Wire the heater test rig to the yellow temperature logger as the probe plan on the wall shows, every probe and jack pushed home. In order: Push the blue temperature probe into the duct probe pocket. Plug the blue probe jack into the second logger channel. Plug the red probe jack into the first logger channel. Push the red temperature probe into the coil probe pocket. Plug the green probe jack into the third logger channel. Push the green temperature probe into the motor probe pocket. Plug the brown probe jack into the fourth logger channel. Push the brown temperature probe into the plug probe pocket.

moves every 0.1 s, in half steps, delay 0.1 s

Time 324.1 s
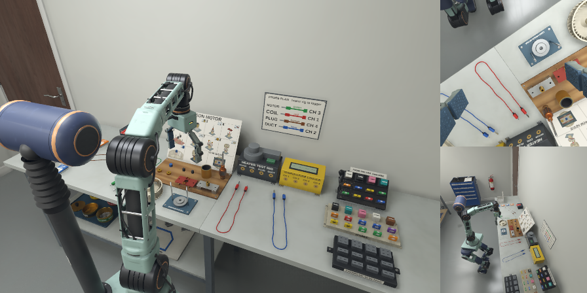C532 R469642460500600500424501565138e453587375

hold
B504501505
B515503518
B528506536
B540508550
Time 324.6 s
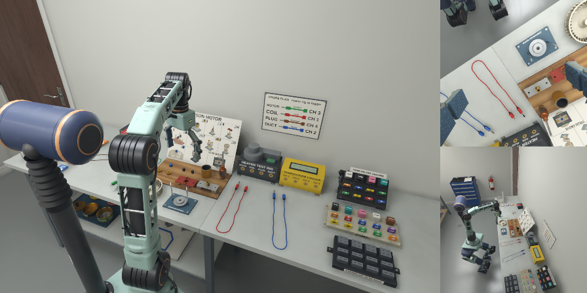C532 R467642463500600500422500563138e454587378

B547510560
B550511563
B548511561
B542509553
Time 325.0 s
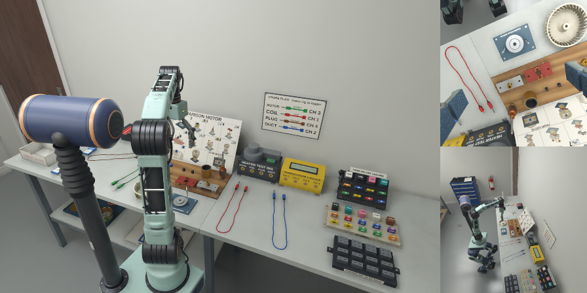C532 R458642483500600500413501548138e459587397

B531507541
B518504524
hold
hold
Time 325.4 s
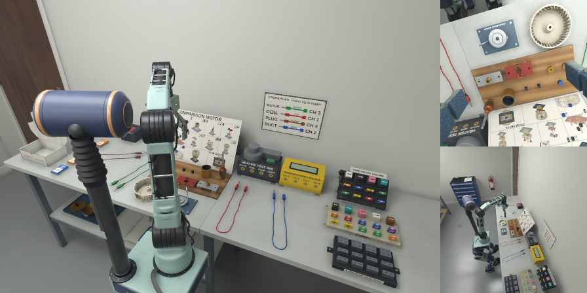C532 R448643497501600499407501537138e461587412

hold
hold
hold
hold
R527512499500500500460
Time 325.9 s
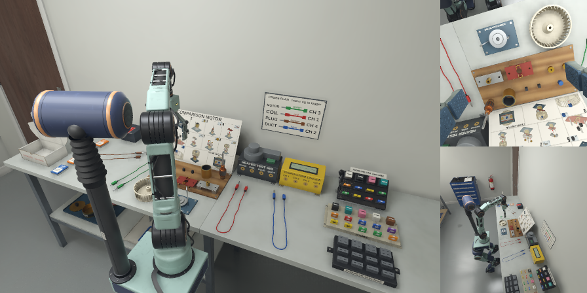C532 R448642497500600500407501537138e461587411

R558528498500500500460
R581538498502498500460
R591544498502498499460
R598546496503496497460
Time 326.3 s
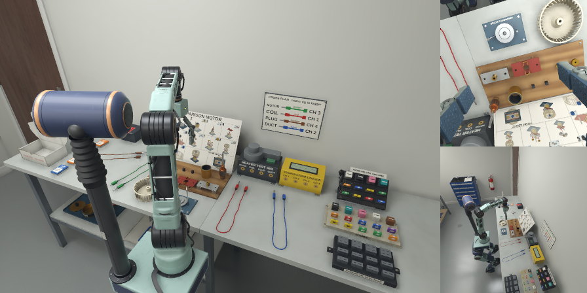C532 R459648496500600500407500536116e462587409

R598546496505496497460
R598544496505496497460
R600546496505496497460
R598548498507496498470
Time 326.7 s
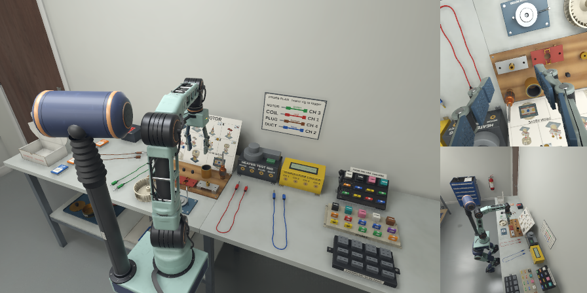C532 R480658496501600503406500534058e464587407

R598546496507494498500
R598546494505494497500
R598546496505494495500
R598546498507494496500
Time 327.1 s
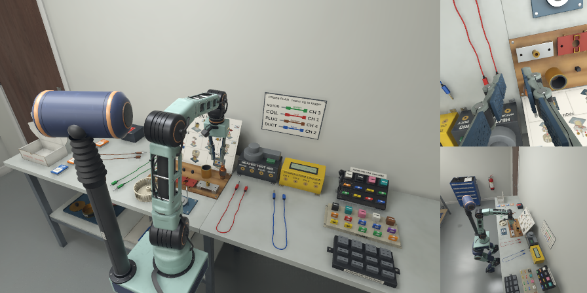C532 R502668495502600507404499530029e467587410

R598546496507496498500
R598546496507496498500
R600546496507494496500
R598546496507494496500
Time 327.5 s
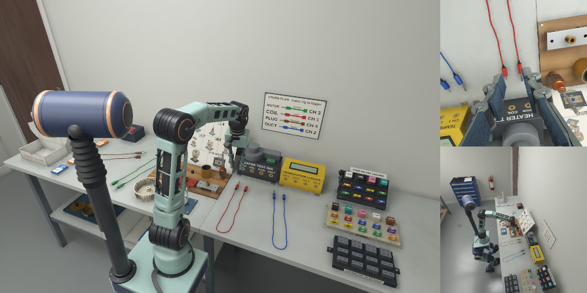C532 R524679494502599512403499526029e472589417

R598546496505494497500
R600546496505496497500
R598550496507496498500
R590558496507496498500
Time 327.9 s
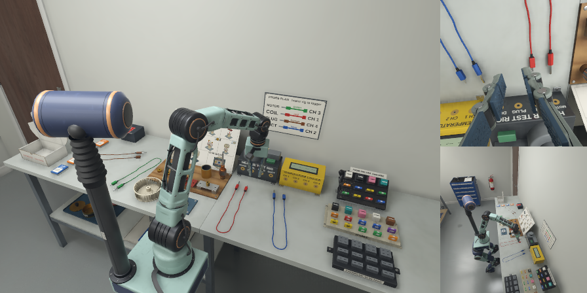C532 R546689493503599516402500521029e481593426

R581566498505496497500
R564574500505496497500
R548574500
R533566498502498499500
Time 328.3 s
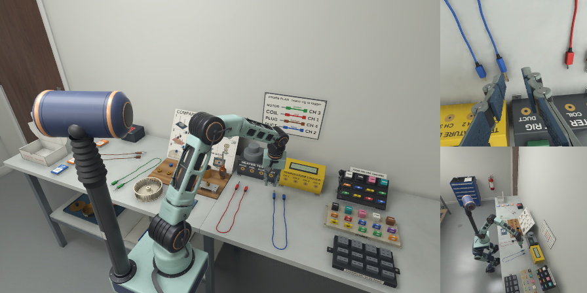C532 R562701493503598520402499518029e494600434

R521550499
R510528501
hold
hold
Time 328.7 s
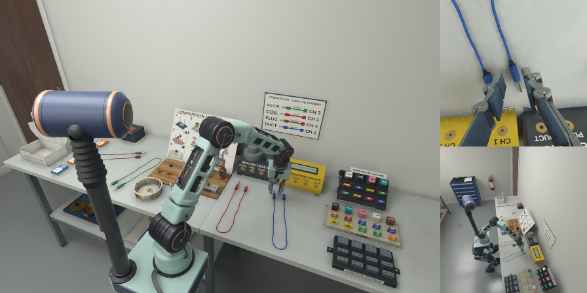C532 R569715493503598521401499517029e501605437

hold
R500514508
R500528516500498498500
R499534512e506514518
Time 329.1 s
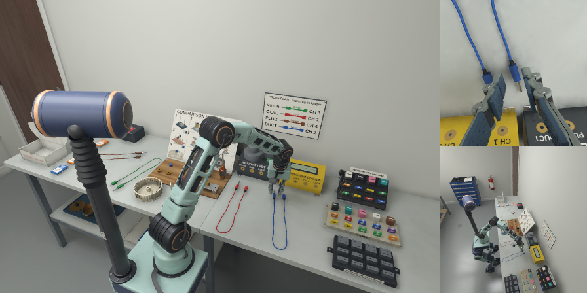C532 R569716493504598521401500517029e501606438

R499530504
R500522500
R500516500
R500508500
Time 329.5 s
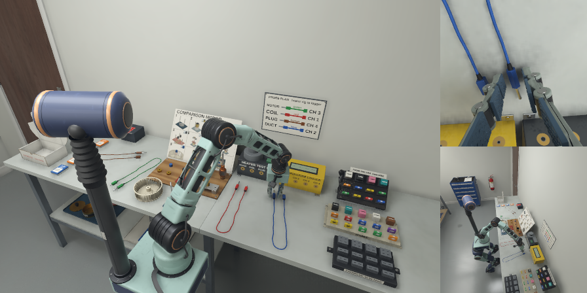C532 R569722495504598521401500516029e502608441

hold
R500502500
hold
R500502500500500500471
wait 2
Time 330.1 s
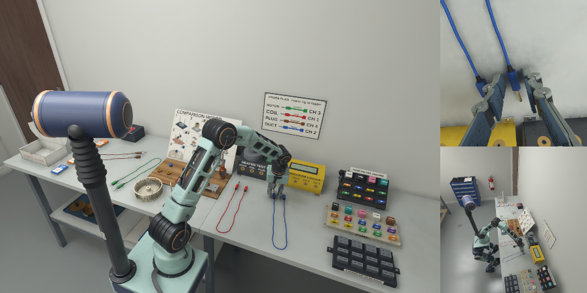C532 R569723495504598522401500516028e503608441

hold
hold
hold
R500496502
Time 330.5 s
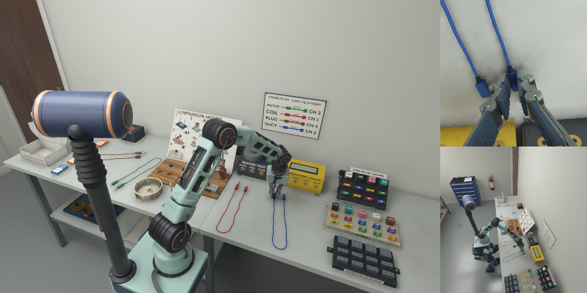C532 R569723495504598522401500516012e503608441

R497478505
R493458511500502500500
R487446526500514500500
R483446541500528500500
